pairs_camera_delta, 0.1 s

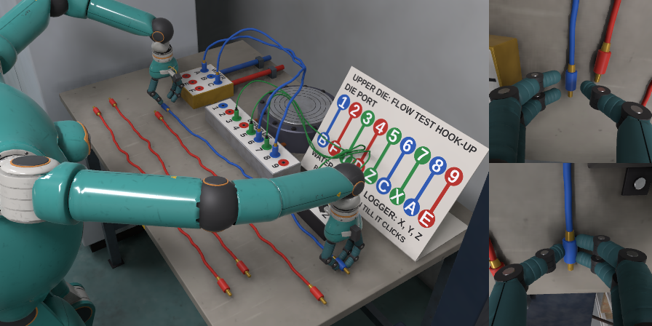R 217 223 1221, 5 80 59, 83 -36 42, 10, tips 0 -14 144, 12 14 145, -12 13 146. L -244 -202 1683, -4 73 69, -81 38 -45, 22, tips 0 20 145, 12 -19 146, -12 -18 146. Base. Camera 1830, 0 -77 -64

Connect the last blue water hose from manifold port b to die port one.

R: position x=-1 y=+4 z=+2 rotation rx=-0.3 ry=-0.2 rz=+0.1 grip=-10 thumb thumb_x=+0 thumb_y=+26 thumb_z=-15 index index_x=+0 index_y=-20 index_z=-9 middle middle_x=+0 middle_y=-21 middle_z=-10 | L: position x=+0 y=+18 z=+15 rotation rx=+0.2 ry=-0.2 rz=+0.0 grip=-1 thumb thumb_x=+0 thumb_y=+0 thumb_z=+0 index index_x=+0 index_y=+0 index_z=+0 middle middle_x=+0 middle_y=+0 middle_z=+0
